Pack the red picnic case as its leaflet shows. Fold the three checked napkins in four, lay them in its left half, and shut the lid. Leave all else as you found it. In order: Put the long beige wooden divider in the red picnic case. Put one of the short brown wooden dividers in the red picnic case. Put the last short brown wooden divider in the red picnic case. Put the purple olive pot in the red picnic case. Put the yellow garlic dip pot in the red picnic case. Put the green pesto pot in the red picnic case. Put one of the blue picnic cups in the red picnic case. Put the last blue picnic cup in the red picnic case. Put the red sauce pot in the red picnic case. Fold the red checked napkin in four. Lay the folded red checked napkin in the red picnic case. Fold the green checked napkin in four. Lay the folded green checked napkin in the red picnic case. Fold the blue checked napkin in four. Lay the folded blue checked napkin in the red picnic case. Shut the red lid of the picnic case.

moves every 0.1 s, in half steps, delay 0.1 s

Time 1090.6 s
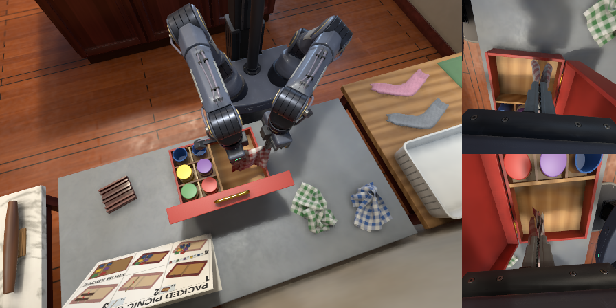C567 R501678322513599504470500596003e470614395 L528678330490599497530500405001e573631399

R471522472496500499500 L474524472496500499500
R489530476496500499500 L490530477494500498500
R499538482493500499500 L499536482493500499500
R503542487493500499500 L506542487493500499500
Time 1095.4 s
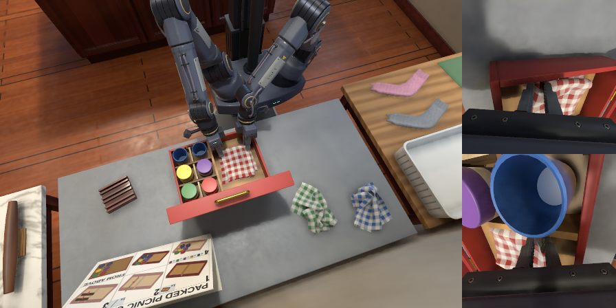C567 R488722344525591466473541587016e458611415 L515722353502591458527459413015e560619417

R494474511 L502474514
R494472513 L502472514
R496476512 L501476511
R497482508 L500482510
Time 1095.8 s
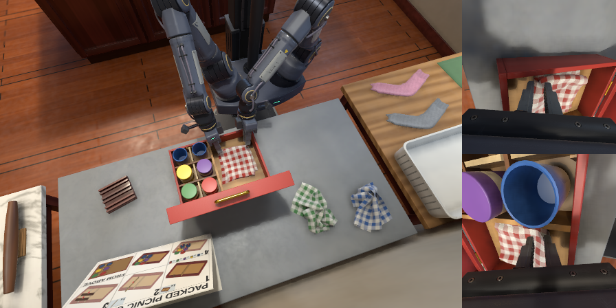C567 R487717347525590466473541587016e456610422 L515717355503591458527459413015e563617420

R499488504 L499490507
L502494504
hold
hold
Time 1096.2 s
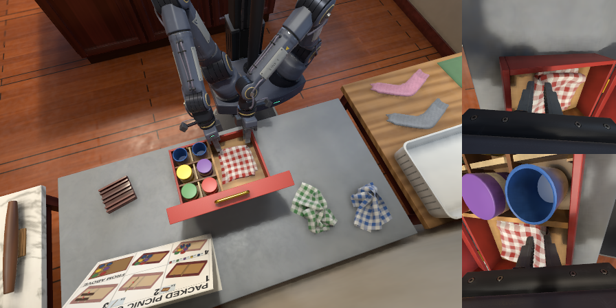C567 R486716347525591466473541587016e456610424 L515716356503591458527459413015e563617420

hold
hold
R503494502502500501500 L504492501503496502500
R504486501503500502500 L509482502506494505500
R509476502508500503500 L515470504509490507500
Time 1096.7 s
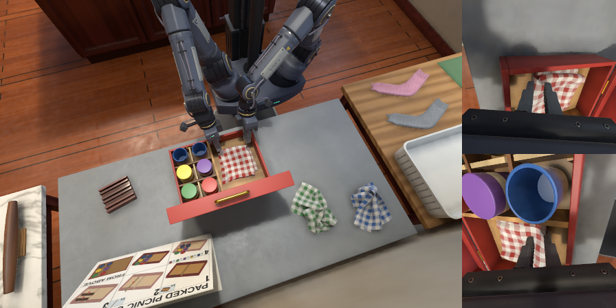C567 R487715347524591467472539588016e456610424 L516714356502592460529462412015e565616420

R510470503509502505500 L522460505514486508534
R514462501512502507500 L530456501517480511500
R516456500515500507540 L538456494519474512500
R521458496517500508540 L544464489517472511500
